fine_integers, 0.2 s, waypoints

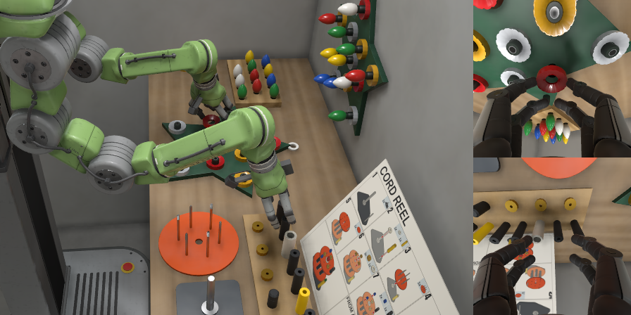R 541 -271 971, 34 0 -94, 0 100 0, 61, tips 18 -38 147, 18 38 147, -18 38 147, -18 -38 146. L 432 155 908, 20 28 -94, -81 58 0, 43, tips 18 28 147, 18 -30 147, -18 -12 142, -18 12 142. Base. Camera 292 -1079 1879, 13 73 -67, 99 -12 6
54094,-27054,97126,40,27952,41,6064,1835,-3819,14691,1842,3844,14690,-1842,3753,14676,-1842,-3750,14643,43224,15502,90763,-12860,25083,2309,4294,1824,2848,14670,1842,-3047,14672,-1842,-1211,14243,-1842,1180,14245,0,0,0

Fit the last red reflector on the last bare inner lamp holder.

54070,-27033,97143,37,27951,30,6073,1835,-3854,14710,1842,3836,14696,-1842,3787,14679,-1842,-3781,14645,43210,15577,90245,-12851,25136,2242,2817,1824,2048,14470,1842,-1747,14372,-1842,-1811,14443,-1842,1780,14445,14,-1,-1
